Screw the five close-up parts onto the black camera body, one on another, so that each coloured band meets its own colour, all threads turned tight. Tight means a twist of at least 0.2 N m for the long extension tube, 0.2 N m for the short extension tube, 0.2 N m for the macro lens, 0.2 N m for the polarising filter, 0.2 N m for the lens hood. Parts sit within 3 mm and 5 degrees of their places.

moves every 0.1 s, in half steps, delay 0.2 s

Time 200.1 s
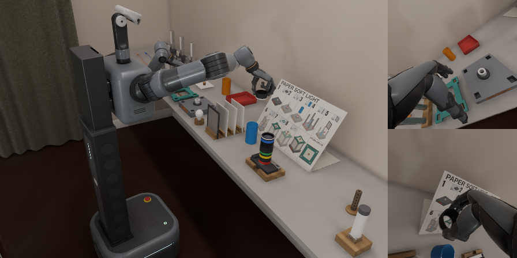C530 R580667623500600500600500506050t516512624i526578625m506579625r487542556e514604539 L473683707500600499417500445096t517513622i529394623m506393625r482393621e398705691

R519486397500444500500
R515490400498440500500
R511494408498436500500
R509496416500434500500
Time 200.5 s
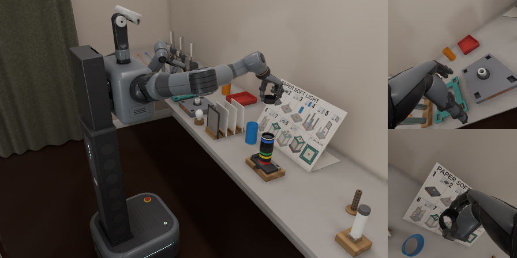C530 R584664603500600500591500541050t516512624i526578625m506579625r487542556e506609523 L473683707500600499417500445096t517513622i529394623m506393625r482393621e398705691

R507496422500432500500
R502496430498430500500
R500498436498428500500
R498498440500430500500
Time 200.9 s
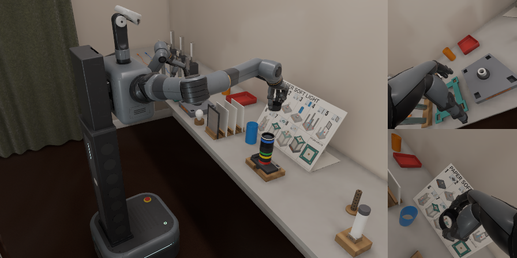C530 R586663582500600500555500583050t516512624i526578625m506579625r487542556e498613514 L473683707500600499417500445096t517513622i529394623m506393625r482393621e398705691

R496500444500430500500
R496500446500428498500e533486537
R494502450498428498500
R492502454498428500500
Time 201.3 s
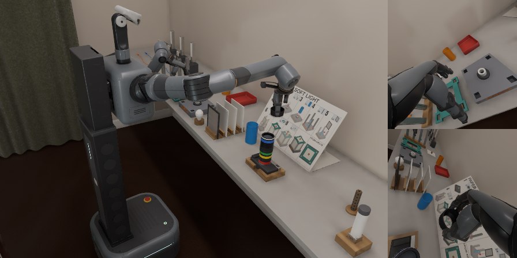C530 R585663569500600501505499600050t516512624i526578625m506579625r487542556e503612519 L473683707500600500417500445096t517513622i529394623m506393625r482393621e398705691

R490504454498428500500
R487504458498428500500
R485506459496428500500
R481508463496428500500e531504543
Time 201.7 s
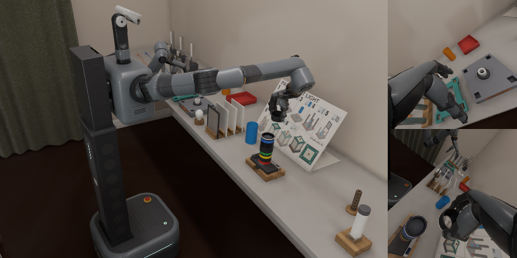C530 R583663558501600502453499588050t516512624i526578625m506579625r487542556e511611529 L473683707500600500417500445096t517513622i529394623m506393625r482393621e398705691

R479506467496430500500e521500533
R479504473496436500500e511500520
R479506481494444500500e503488516
R479504483496448500500e499472520
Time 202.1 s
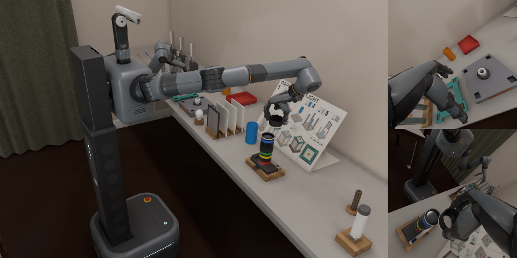C530 R579665551501600502416500554050t516512624i526578625m506579625r487542556e515612535 L473683707500600499417500445096t517513622i529394623m506393625r482393621e398705691

R476500487496450500500e495464516
R478500491498454500500e490474504
R482502493498466500500e492486496
R488502496498478500500e496492496
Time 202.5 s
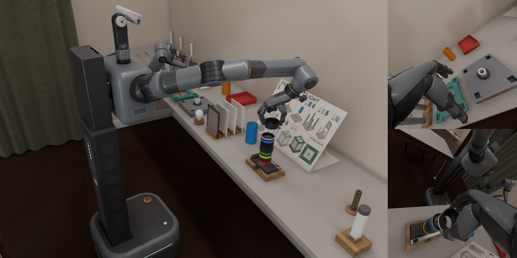C530 R575665548501600501402500518050t516512624i526578625m506579625r487542556e514606537 L473683707500600499417500445096t517513622i529394623m506393625r482393621e398705691

hold
Rt503521497r500501500
R500500500
hold
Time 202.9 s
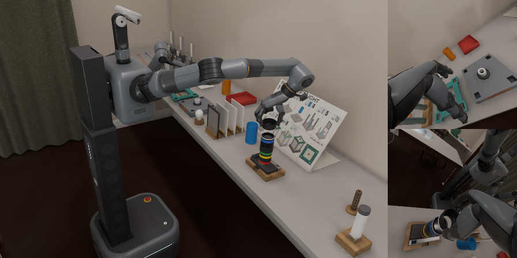C530 R573665548500600500400500508050t517512624i526578625m506579625r487542556e513605536 L473683707500600499417500445096t517513622i529394623m506393625r482393621e398705691

R500504498
R500516498
R502528498e504518492
R502530498e504520490
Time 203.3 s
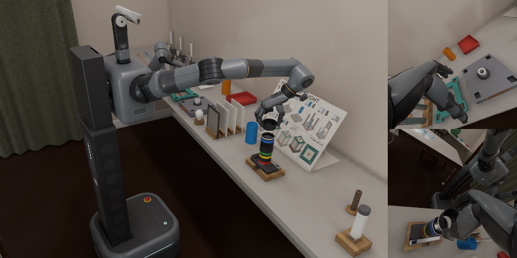C530 R573667547501600500400501509050t518512624i526578625m506579624r486543556e513605536 L473683707500600499417500445096t517513622i529394623m506393625r482393621e398705691

R500528498e504518490
R500520500
R498514500500502500500
R500508502500508500500
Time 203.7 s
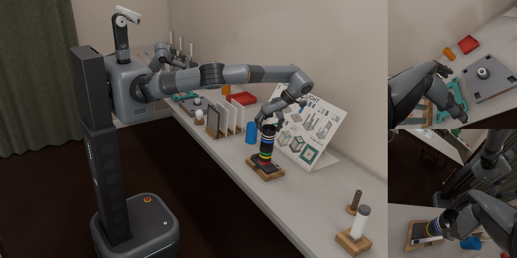C530 R573673547500600500400500509050t518512624i526579625m506579624r486543556e514609535 L474683707500600499417500445096t517513622i529394623m506393625r482393621e398705691

R500504500500518500500
R500504498500536500500
R500504498502558500500
R502504498502580500500
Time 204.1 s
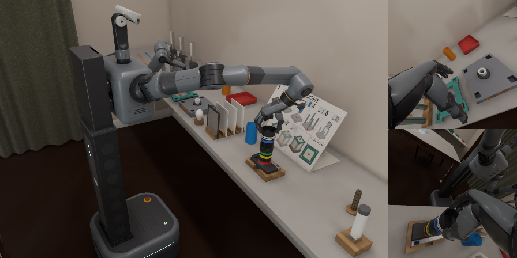C530 R573674548500600499403500524050t517512624i526578625m506579624r486543556e514610534 L473683707500600499417500445096t517513622i529394623m506393625r482393621e398705691

R502504498502596502500
R502504498502602502500
R502504498500602502500
R502504496500602502500
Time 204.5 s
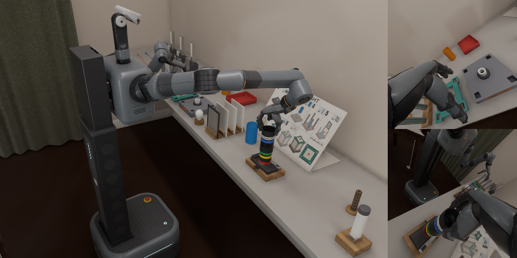C530 R573674548500600500439500579050t517512624i526579625m506579624r486543556e506612523 L473683707500600499417500445096t517513622i529394623m506393625r482393621e398705691

R502506496502602500500
R502506496502602500500
R502506494500602502500
R502508494500602502500
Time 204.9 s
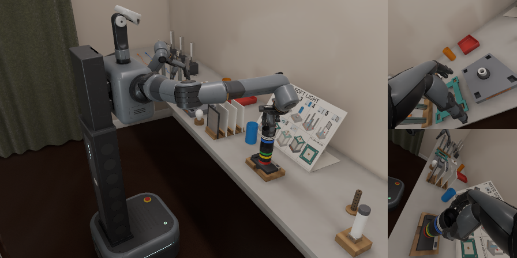C530 R573674548500600500511500599050t517513623i526579625m506579624r486543556e489619506 L473683707500600499417500445096t517513622i529394623m506393625r482393621e398705691

R502508494500600500500t500520497
R502508492500594500500
R504508492500588500500
R504508492500586502500e476486497
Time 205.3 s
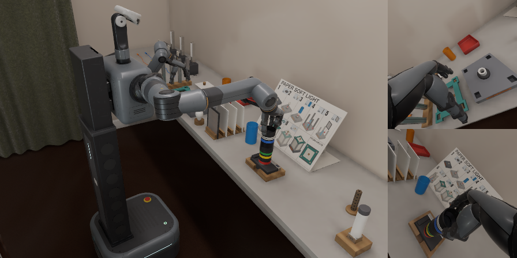C530 R574674549500600500575500566050t517513623i526579625m506579624r486543556e474621500 L473683707500600499417500445096t517513622i529394623m506393625r482393621e398705691

R502510494500586502500e490490500
R502510494498588502500e508488504
R502510494498594502500e530488511
R500510494498600502500e548492516
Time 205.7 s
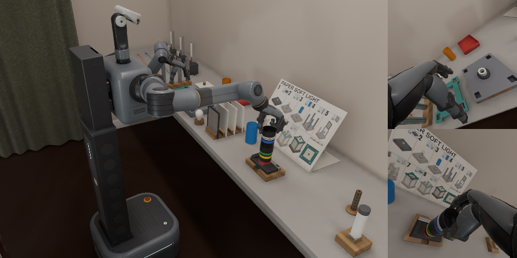C530 R574673549500600501599500516050t517513623i526579625m506579624r486543556e471619499 L473683707500600499417500445096t517513622i529394623m506393625r482393621e398705691

R500510494498602502500
R500508494498604502500
R498508494500602502500
R498508496500602502500
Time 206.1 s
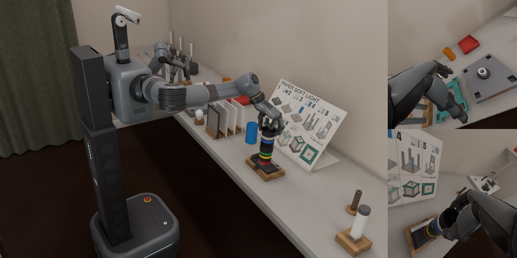C530 R574674549500600501577500436050t517512623i526578625m506578624r486543556e484616505 L473683707500600499417500445096t517513622i529394623m506393625r482393621e398705691

R498506496498602504500
R496506496498598504500
R496506498498588502500
R496506500500564502500
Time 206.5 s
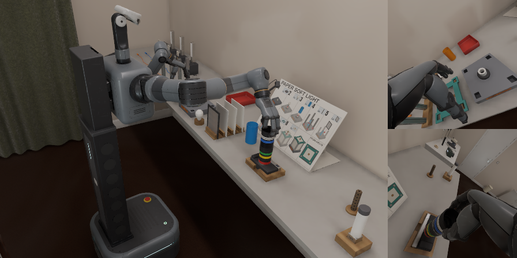C530 R574674548501600501512501401050t516511623i526578625m506578624r486543556e500615515 L473683707500600499417500445096t517513622i529394623m506393625r482393621e398705691

R498504500500530502500
R498504498500508502500
R498506498500502502500
hold
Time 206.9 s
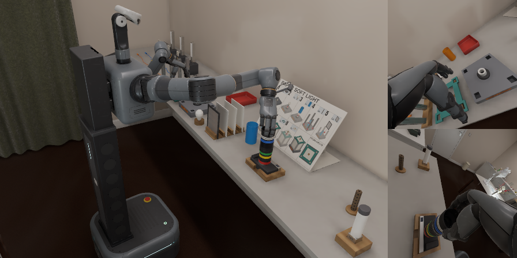C530 R574674548501600500483500401050t516511623i526578625m506578624r486543556e505616519 L473683707500600499417500445096t517513622i529394623m506393625r482393621e398705691

R498506500500502502500t501512499i500495499m500495499
R498506498500506502500t500501500i500499500m500499500
R498504498500508502500t500499500i500501500m500501500e502492506
R498504500500502500500t500499500i500502500m500502500
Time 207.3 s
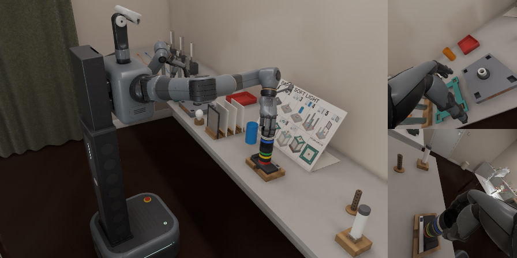C530 R574674548500600500482500402051t516511623i526578624m506579624r486543556e505616520 L473683707500600499417500445096t517513622i529394623m506393625r482393621e398705691

R500500500500480500500t500499500i500503500m500503500
R498500498500448500500t500498500i500503500m500503500
R498500498500422500500t500496500i501506500m500505500r500499503
R500500498500404500500r500498506
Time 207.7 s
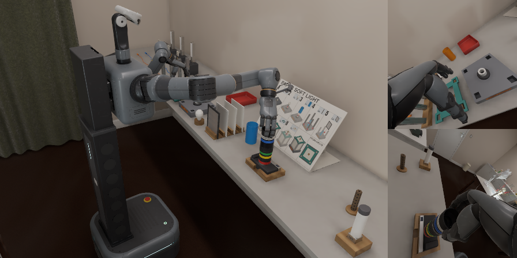C530 R574674548500600500491500400056t516508623i527580625m506581624r486543556e505615519 L474683707500600499417500445096t517513622i529394623m506393625r482393621e398705691

R500498498502394498500t501499500r500497507
R500498498502390498500t501501500m500502500r500499506
R500498498500392498500r500500504
R502498498500392498500t500502500r500500503e415514461
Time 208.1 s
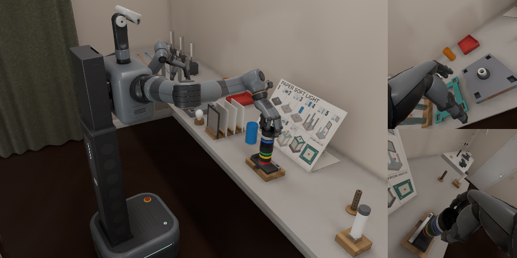C530 R574674548499600500561501421063t517506623i527586625m506585624r487540563e492616509 L473683707500600499417500445096t517513622i529394623m506393625r482393621e398705691

R502498498502394498500
R500500500504402498500
R500498500502408498500
R502496498502412498500
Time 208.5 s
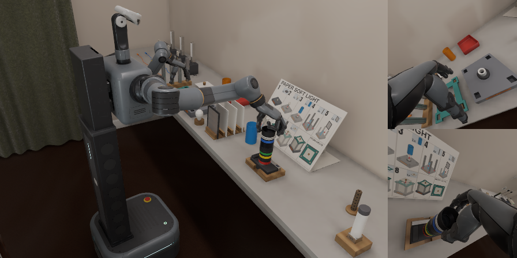C530 R573674548499600499600501490062t517507623i527586625m506586624r487540566e474618501 L473683707500600499417500445096t517513622i529394623m506393625r482393621e399705691

R502498498502414500500
R502500500502414500500
R500500502500412500500
R500498502500408498500
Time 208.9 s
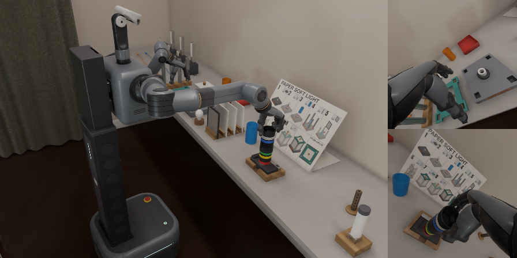C530 R574674547499600500584501554062t517507623i527586625m506586624r487540566e471619499 L473682707500600499417500445096t517513622i529394623m506393625r482393621e399705691

R500498502500400498500
R500498502500394498500
R502498502500392498500
R502496502500390500500
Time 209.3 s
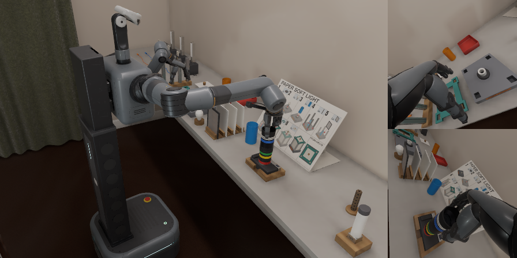C530 R574674547500600500527500596062t517507623i527586625m506586624r487540566e482620503 L473682707500600500417500445096t517513622i529394623m506393625r482393621e399705691

R500498502498390500500
R498500502498390498500e581480583
R498500500496390498500
R498498500496392500500
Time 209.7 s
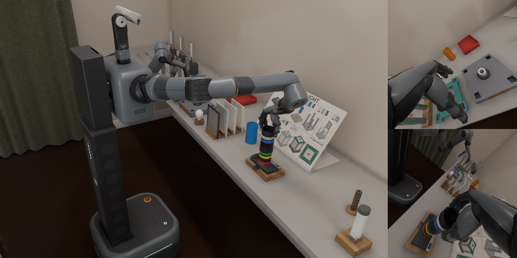C530 R574674547501600501448500585062t517507623i527586625m506586624r487540566e502614517 L474683707500600500417500445096t517513622i529394623m506393625r482393621e398705691

R498502498496402500500
R498502498496418500500e521494535
R498502498496452500500
R500500500498482500500
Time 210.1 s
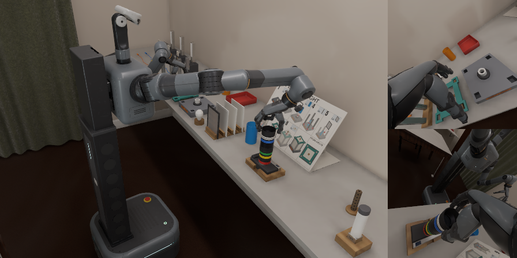C530 R574674547501600501403500525062t517507623i527586625m506586624r487540566e513613530 L473683707500600499417500445096t517513622i529394623m506393625r482393621e398705691

hold
R500500498
hold
hold
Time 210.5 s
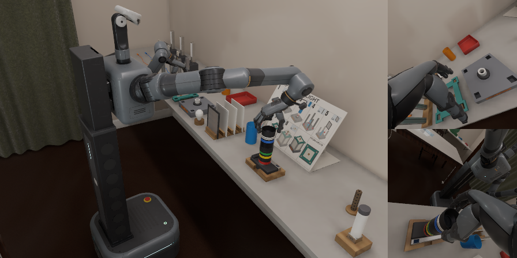C530 R574674547500600501401500510062t517507623i527586625m506586624r487540566e514612533 L473683707500600500417500445096t517513622i529394623m506393625r482393621e398705691

R498500500
hold
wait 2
Rt500506500i499495500m500495500
hold
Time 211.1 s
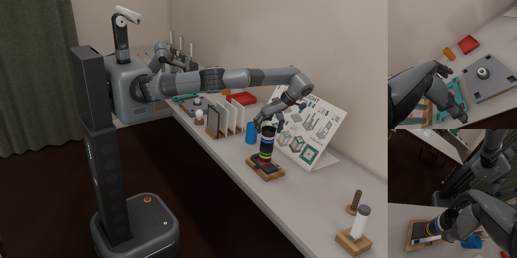C530 R574674547500600500401500510062t517507623i527586625m506586624r487540566e514612533 L473683707500600499417500445096t517513622i529394623m506393625r482393621e398705691

Ri499495500
Rt500499500i500495500m500500501
Rt500499500i500495500
Rt500503500i500499500m500499500
Rt500508500i500497500m500496499r500500499
Rt501513499i500495500m500494499r500500497
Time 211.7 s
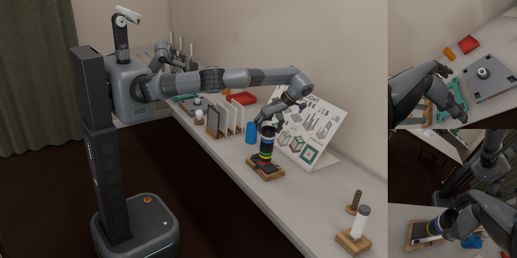C530 R574674547500600500401500510054t517511623i527580625m506583625r487540566e514612533 L473683707500600499417500445096t517513622i529394623m506393625r482393621e398705691

R500500500500518500500t501513499i500493499m500494499
R500498500500550502500t501513499i499492499m500493499r500500497
R500498500500578502500t501513499r500500497
R500498500500596500500m500493499
R500500500502606500500r500500497
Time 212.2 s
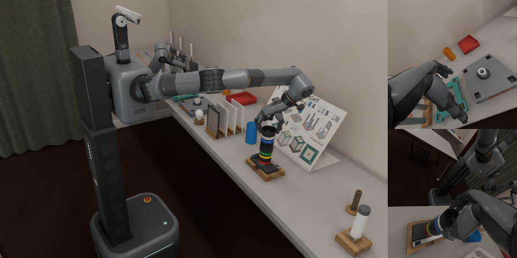C530 R574674547500600500404500528051t517513623i527580625m506582624r487540563e514613532 L473683707500600499417500445096t517513622i529394623m506393625r482393621e398705691

R500500498502610500500
R500500498502610502500r500500497
R502502498502610502500
R502502498502610500500e406532429
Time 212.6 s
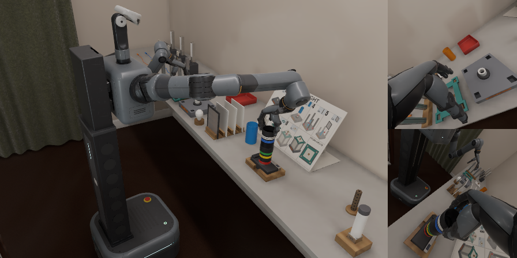C530 R573674547500600499451501587051t516514624i527580625m506582625r487540560e503614518 L473683707500600499417500445096t517513622i529394623m506393625r482393621e398705691

R502504496500610500500m500492499r500501499
R502506496500606500500
R502506494500600500500e425514469
R502506494500592500500r500501499
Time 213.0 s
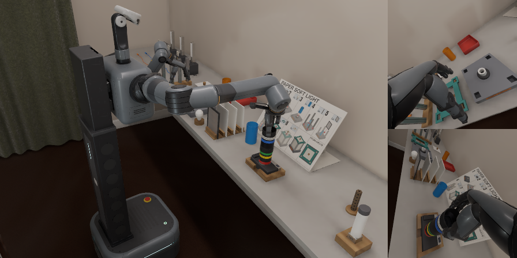C530 R573674548499600499532501595051t517514624i527580625m506582624r487540558e484619504 L473683707500600499417500445096t517513622i529394623m506393625r482393621e398705691

R502506496500588500500
R500506496500584500500
R500506496498586500500e490484502
R500506496498590500500
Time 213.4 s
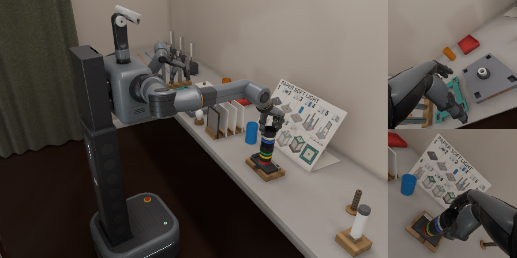C530 R574673548499600500586501550051t517513624i527580625m506582625r487542557e471619500 L473683707500600499417500445096t517513622i529394623m506393625r482393621e398705691

R500508496498592500500
R500506496498598500500
R500506496498606502500
R500506498498610502500
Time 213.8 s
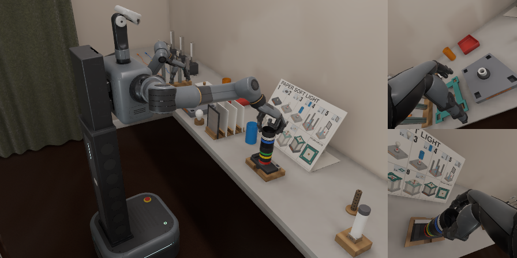C530 R573673548499600501597501477051t518513624i527580624m506581625r487542557e476615502 L473683707500600499417500445096t517513622i529394623m506393625r482393621e398705691

R500506498498610502500
R500504498498610502500
R498504498498606502500t500515498m500496499r500501500
R498502500498596502500
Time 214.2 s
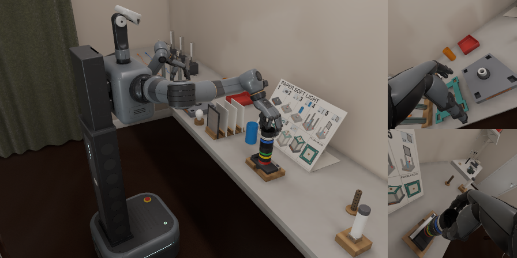C530 R574673548500600502557501418051t517512624i526579624m506580624r487542557e490615508 L473683707500600499417500445096t517513622i529394623m506393625r482393621e398705691

R498502502498580504500e552498548
R498502502498546504500
hold
hold
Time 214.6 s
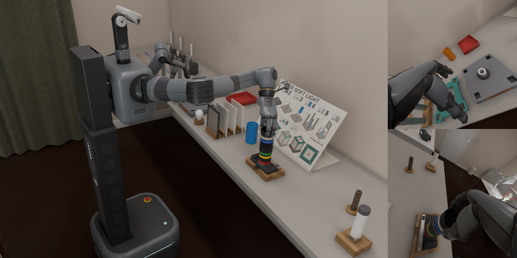C530 R574674548500600501489501401051t516513623i526579624m506581624r486543557e504616518 L474683707500600500417500445096t517513622i529394623m506393625r482393621e398705691

hold
hold
R498502500500504500500t501509500i500495500m500495500
R498502500500508500500t500503500i500499500m500499500
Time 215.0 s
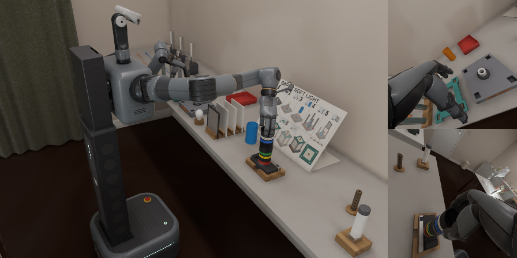C530 R574674548500600500483500402051t516513623i527579624m506581624r486543557e505615520 L473682707500600500417500445096t517513622i529394623m506393625r482393621e398705691

Rt500499500i500501500m500501500
R498502500498490500500t500499500i500501500
R498502500498460500500t500498500i500502500m500502500
R500500498500430500500t500498500i500502500m500503500
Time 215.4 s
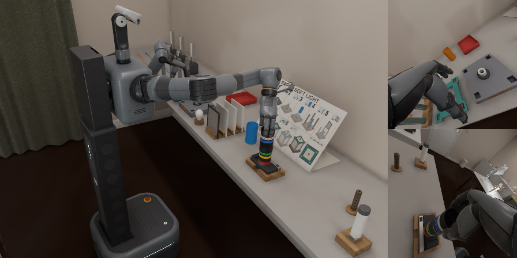C530 R574674548500600500480500402054t517511623i527581625m506582625r486543557e505616520 L474683707500600499417500445096t517513622i529394623m506393625r482393621e398705691

R498498496502410500500t500497500i500504500m500504500
R498498496500396498500t500497500m500502500
R500500496500392498500
R502500498500390498500
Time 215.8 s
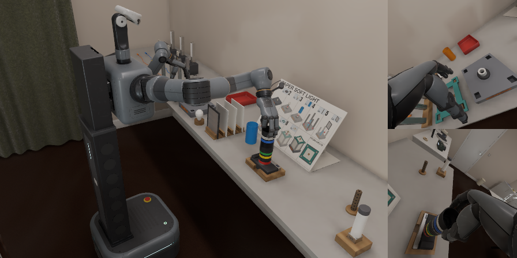C530 R573674548499600500535501406060t517508624i527584625m506585625r486543557e494616510 L473683707500600499417500445096t517513622i529394623m506393625r482393621e398705691

R502498500502390498500i500501500r500498504e411504459
R500498500502390498500t500501500r500499505
R500498498502396498500r500499505
R500498498502406498500r500499506e458512487
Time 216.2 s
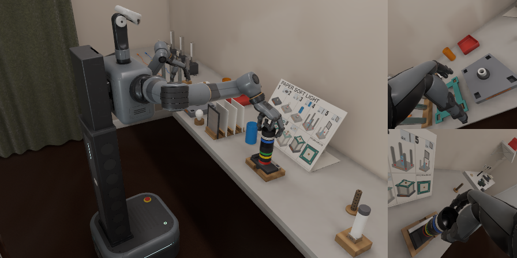C530 R573674548499600500593501463062t517507624i527585625m506586625r487542559e475616501 L473682707500600499417500445096t517513622i529394623m506393625r482393621e398705691

R502498500502410498500
R502498500502412498500r500499504
R502498500502414498500
R500498502502412498500
